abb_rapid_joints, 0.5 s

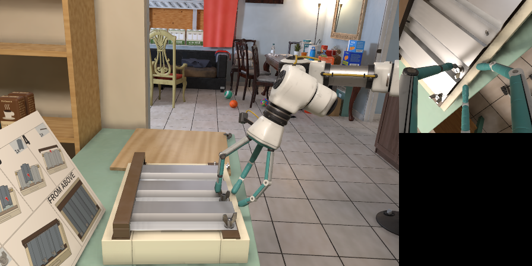R joints 94 17 -91 118 62 -85 -100, 574 126 85, 39 16 -91, -84 -34 -42, 57, tips 0 -37 200, 29 17 199, -29 17 199. Torso joints 260. Base. Camera 517 854 483, 18 -93 -32, -98 -21 4
MoveAbsJ [94.2,17.2,-91.5,117.9,62.1,-84.7,-99.7], vmax, fine, tool0;
g_MoveTo 57.0;
Set_thumb [0.0,-37.0,199.8];
Set_index [29.4,16.8,199.1];
Set_middle [-29.2,16.9,199.4];
Set_torso [260.0];
Set_base [0.0,0.0,0.0];

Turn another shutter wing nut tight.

MoveAbsJ [94.4,19.0,-92.0,123.5,61.6,-86.2,-95.8], vmax, fine, tool0;
g_MoveTo 55.5;
Set_thumb [0.0,-33.9,199.9];
Set_index [29.6,16.8,199.0];
Set_middle [-29.3,16.5,199.5];
Set_base [0.1,-0.2,0.0];
